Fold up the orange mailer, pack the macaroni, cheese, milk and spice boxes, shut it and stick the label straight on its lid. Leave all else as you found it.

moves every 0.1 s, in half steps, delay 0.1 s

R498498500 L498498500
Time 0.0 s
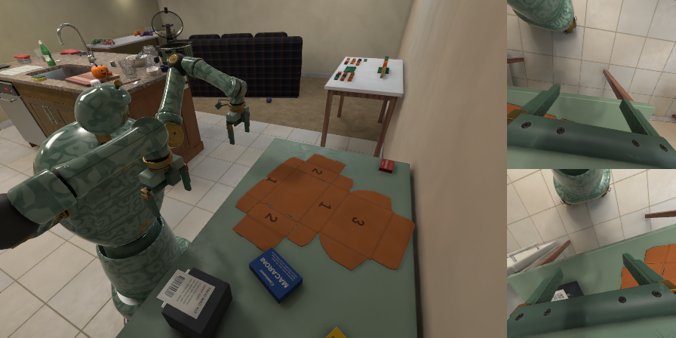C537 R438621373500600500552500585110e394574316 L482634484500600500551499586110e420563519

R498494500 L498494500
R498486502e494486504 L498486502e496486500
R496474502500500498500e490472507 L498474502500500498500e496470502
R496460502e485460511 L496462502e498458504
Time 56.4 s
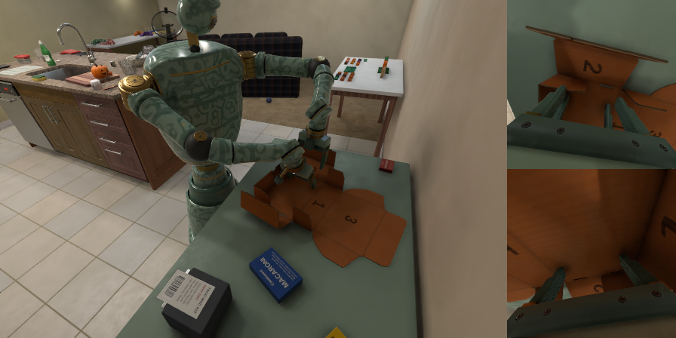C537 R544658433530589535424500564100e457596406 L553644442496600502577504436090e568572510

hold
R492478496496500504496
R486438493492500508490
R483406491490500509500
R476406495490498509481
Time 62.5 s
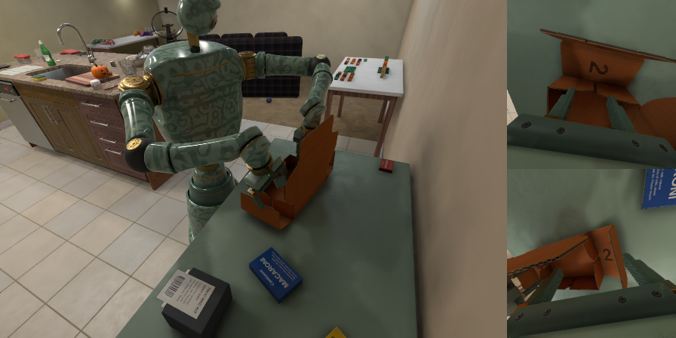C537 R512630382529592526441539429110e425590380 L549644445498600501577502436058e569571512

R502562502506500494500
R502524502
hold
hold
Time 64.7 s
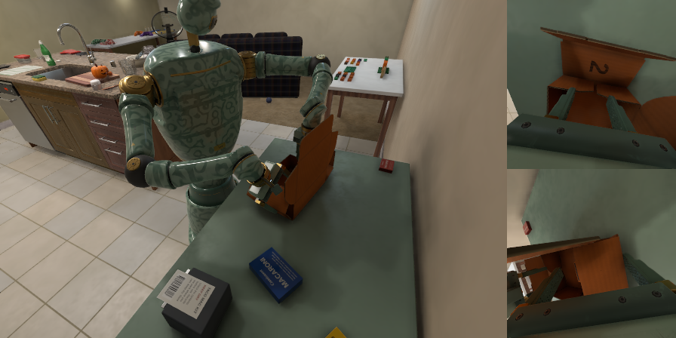C537 R522635393560576525450560438110e416603383 L549644445497600501577503436058e569570512

R517500519499516476474 L500514502
R509516512490510493500
R502530504478506507487
R502532500471502516500
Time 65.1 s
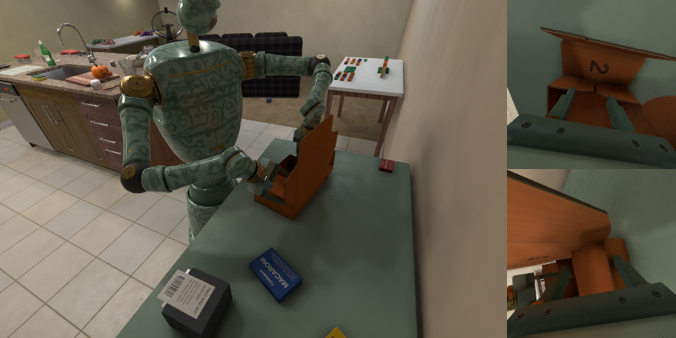C537 R524636395571569514451563439068e413607385 L549644445497600501577503436058e569570512

R504530504471502520495
R502530502469502522500
R500530500469502520494
R500528496469502520500
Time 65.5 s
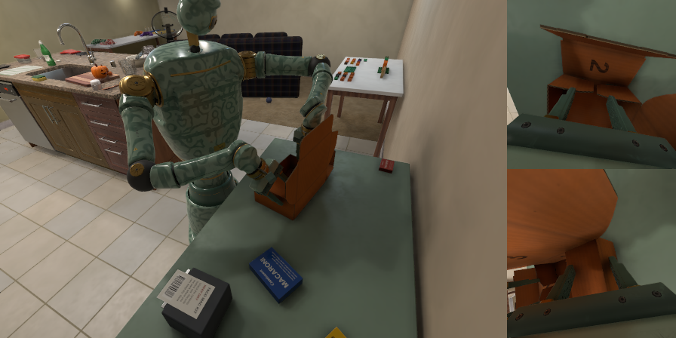C537 R524642396561579496443540429057e420606386 L549644445497600501577503436058e569570512

R498526496469500522490
R496522492471500522500
R494522492473500522490
R491524486477500519488
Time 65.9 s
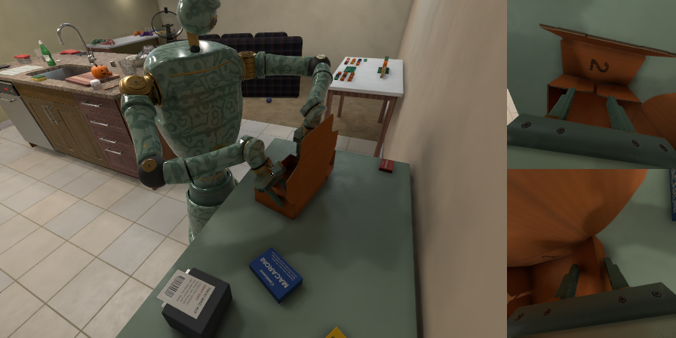C537 R523647395548585478438515423038e428604387 L549644445497600501577503436058e569570512

R489526485481500515490
R489520483483500515485
R487514481483500515486
R489518483487500511500
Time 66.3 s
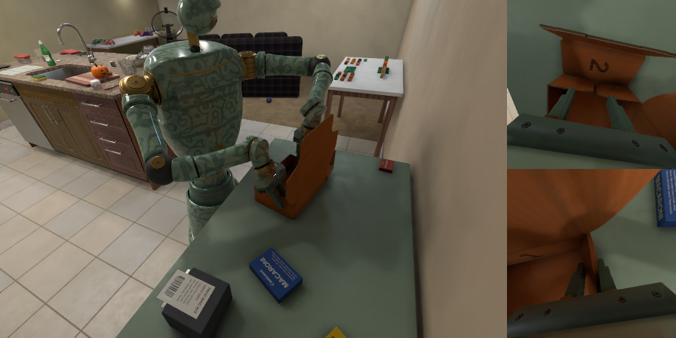C537 R521651393539585465438496422017e431604389 L549644445497600501577503436059e569570512

R493524488492502508491
R495528490496502506485
R498530494
R496530492
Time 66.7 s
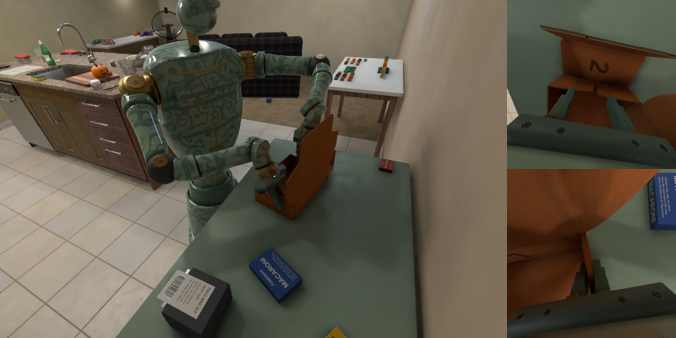C537 R521652392539585465439495421010e431604389 L549644445498600501577503436058e569571512

R496530492
hold
hold
hold
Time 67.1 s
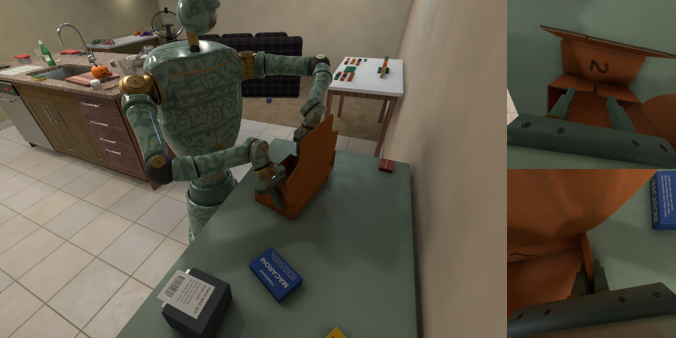C537 R521652392539585465439496421009e430604389 L549644445497600501577503436058e569571512

R496530492492504508506
R496528492
R498524492492504508506
hold
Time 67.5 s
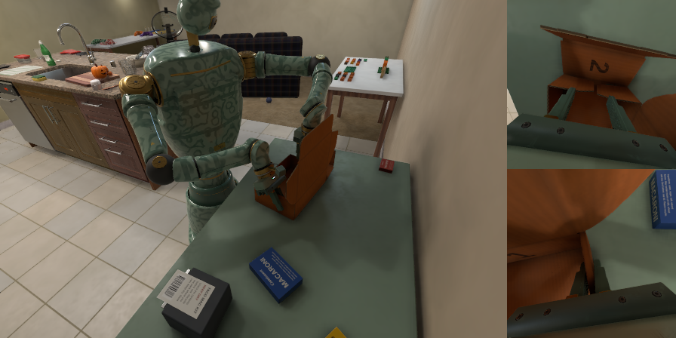C537 R520653392538585464438495422012e431605389 L549644445497600501577503436058e569571512

R498518494496500506506
hold
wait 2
R498522494
R498526494
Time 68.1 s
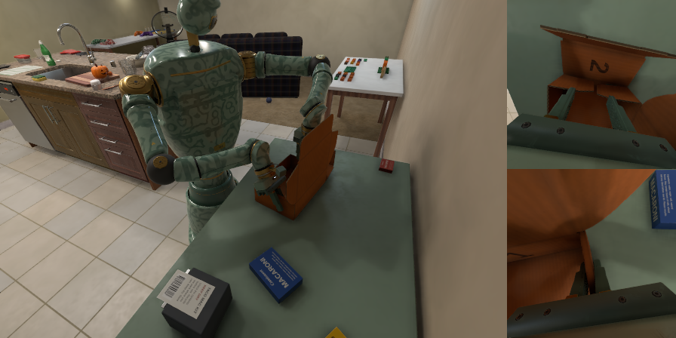C537 R520653392538585463438494422012e431605389 L549644445497600501577503436058e569571512

hold
hold
hold
R498528494496502504514
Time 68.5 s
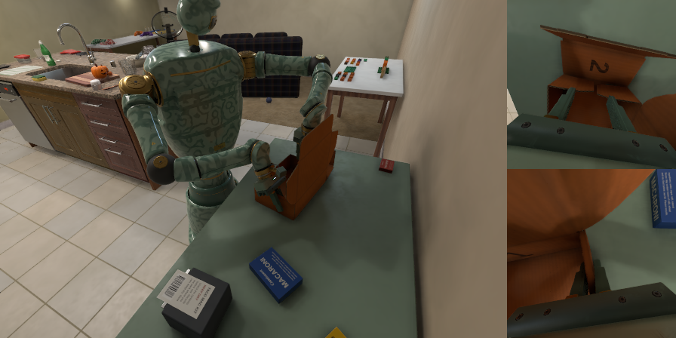C537 R520654392537585464438494422012e431605389 L549644445497600501577503436058e569571512

R498532494
R498530494
hold
R500524492
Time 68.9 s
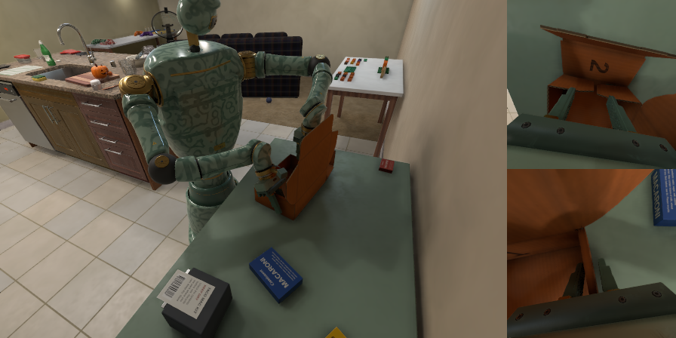C537 R520655392535587465438493422026e432605390 L549644445497600501577503436058e569571512

hold
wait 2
R502528492
R502532492
R502534492
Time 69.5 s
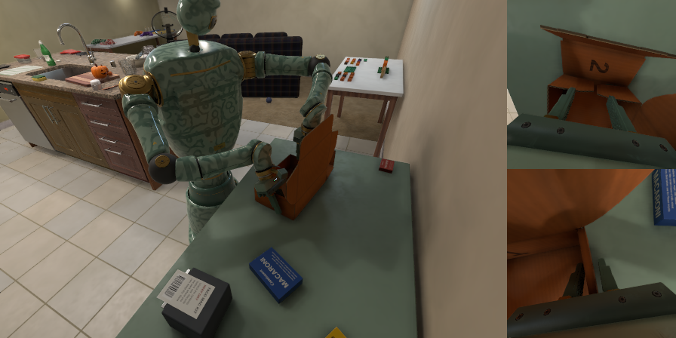C537 R520655392534587465438493422026e432605390 L549644445497600501577503436059e569571512

hold
hold
R501530490
R501530490
R501532490
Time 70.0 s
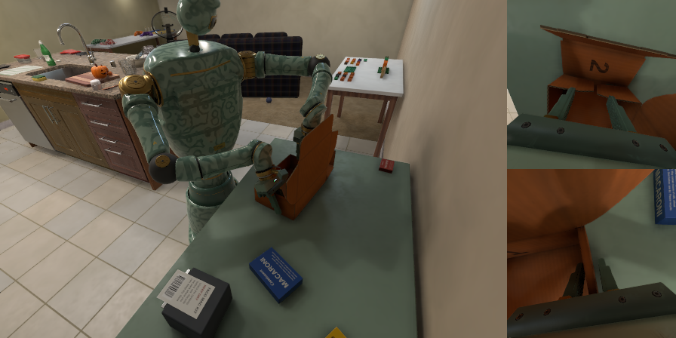C537 R520656392533588466439493421026e432605390 L549644445497600501577503436059e569571512

R501536490
hold
R502502498500500500500 L504502498500500500500
hold
R506502494 L502504498
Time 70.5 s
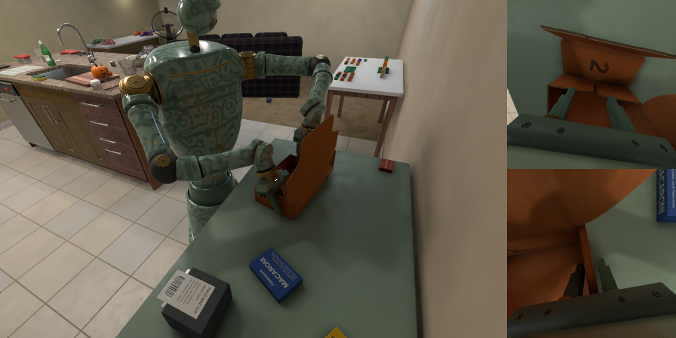C537 R520655392531590468439493421026e433604390 L550644445498600501577502436059e569570513

hold
hold
R504506496497502486492 L502462502498508500503
R506506494499502478474 L508424502496520498512
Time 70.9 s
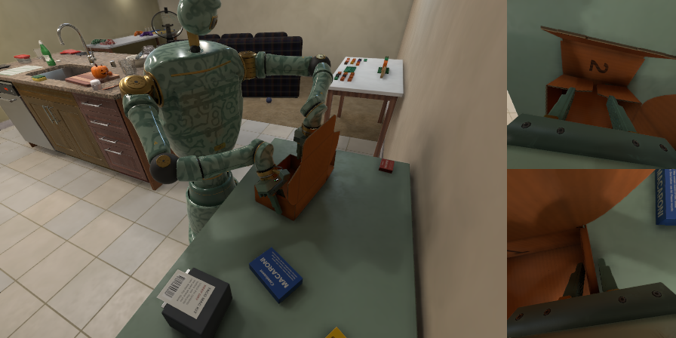C537 R521655392536588468438497422012e432605390 L550638445498600500574501433071e569569513

R504508494499500482500 L520428503488544497500
L528460504482568495510
L536482506480580493500
R502512494492502492500 L534488506480582493511
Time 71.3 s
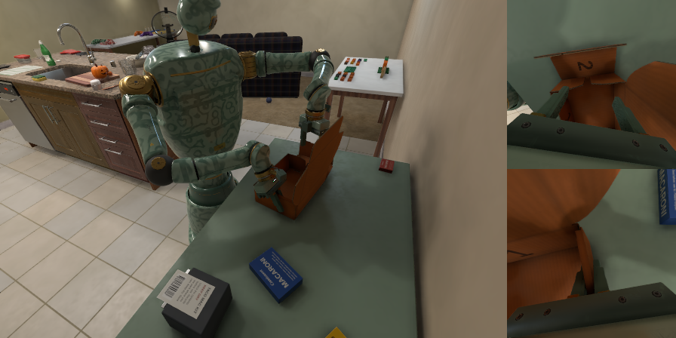C537 R521655392539587470439500421009e430605389 L556629446499599488533489406092e570568523

L532490506478580493500
L532490506478580493510
L532492506478582493500
L530496506478580493508
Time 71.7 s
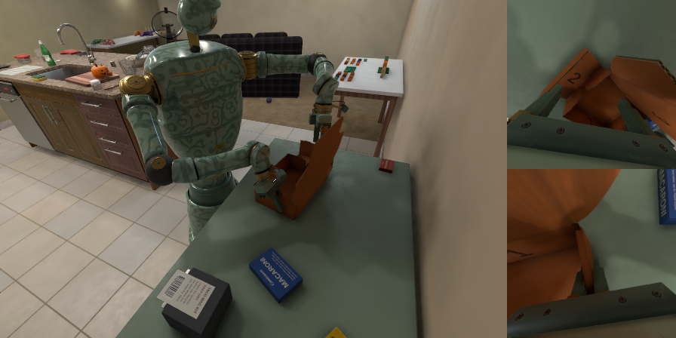C537 R521654392539587470438500421009e430605389 L563627448492596474474473407110e571573533

L526514506476574495500e496520534
R502512494 L522538505476562499500
L514570501478538503500
L504588498484514507500
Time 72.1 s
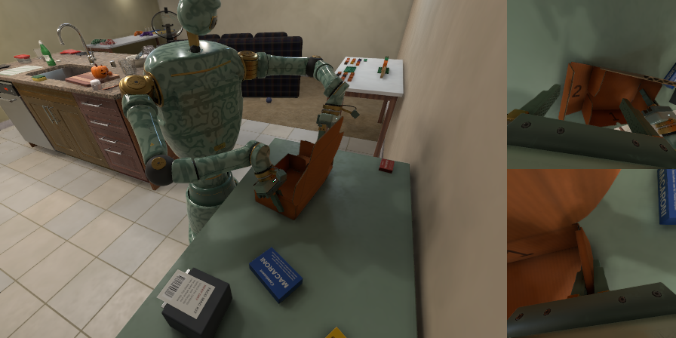C537 R521655392539587470438500421009e430605389 L567635449481592465444460427110e569579540

L498562498490502507500
L498522498
hold
hold
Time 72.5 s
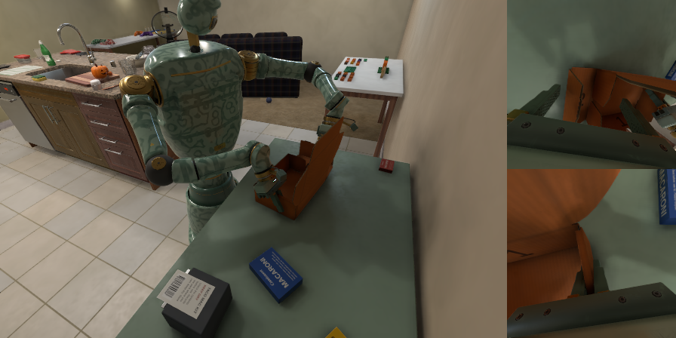C537 R521654392539587470438500421009e430605389 L566643449478590461444456430110e569583541

hold
hold
hold
L494528496506498496500
L486552493508496494500
